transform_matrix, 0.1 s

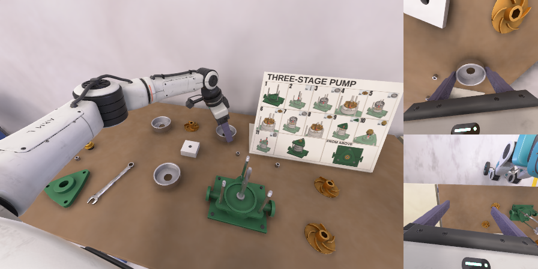R 284 -421 315, 0 0 -100, 0 100 0, 128. L 664 121 25, 20 -28 -94, 80 60 0, 88. Base. Head 21 43. Camera 148 30 480, 69 26 -68, 36 -93 0
right matrix: -1.000 0.000 0.000 0.284 0.000 1.000 0.000 -0.421 0.000 0.000 -1.000 0.315; gripper: 0.128
left matrix: -0.562 0.802 0.203 0.664 0.753 0.597 -0.277 0.121 -0.343 -0.003 -0.939 0.025; gripper: 0.088
base: 0.000 0.000 0.000
head: 0.366 0.743

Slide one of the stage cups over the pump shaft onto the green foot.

left matrix: -0.562 0.801 0.204 0.664 0.752 0.598 -0.276 0.121 -0.343 -0.002 -0.939 0.025; gripper: 0.077
